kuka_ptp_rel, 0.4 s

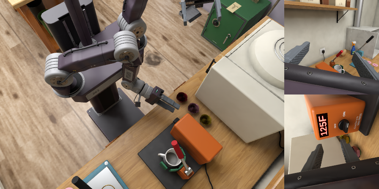R joints -58 64 123 -147 78 90, 434 144 143, 87 38 -31, -25 -20 -95, 45. L joints 80 14 113 66 113 34, 310 331 509, 74 -67 -7, -67 -71 -23, 110. Torso joints 796. Camera 584 -206 1029, -32 28 -90, 65 76 1

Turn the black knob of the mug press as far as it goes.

R: PTP_REL {A1 -1.12, A2 -8.43, A3 1.33, A4 2.81, A5 -10.92, A6 -5.99}
L: PTP_REL {A1 0.00, A2 0.08, A3 -0.08, A4 0.01, A5 0.00, A6 0.02}
